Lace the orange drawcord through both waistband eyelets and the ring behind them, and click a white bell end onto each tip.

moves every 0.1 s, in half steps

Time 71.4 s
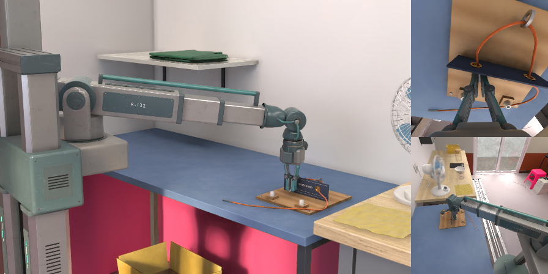C513 R574640711501600502587500452005e550580708

R494508450505460497500
R494510450505460497500
R493512455507462496500
R494510462506468499500
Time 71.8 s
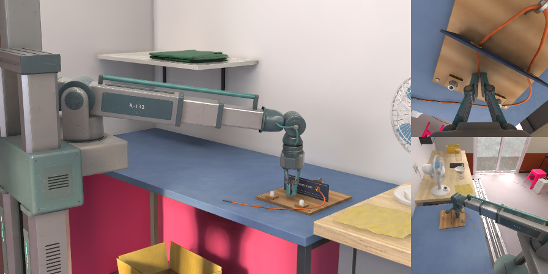C513 R573642703502600506596500473005e548581700

R494508473504476499528
R496504482
hold
R500500498500498500500
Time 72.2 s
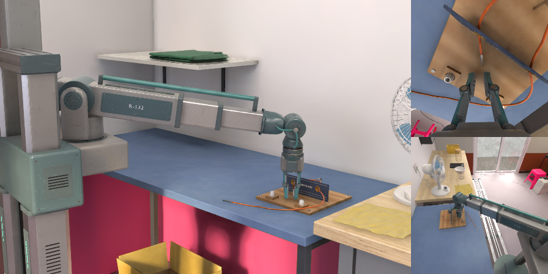C513 R573642700501600508598500480024e547582695

hold
hold
R500500500
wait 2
R501496506498498500500
R500492512498496500500
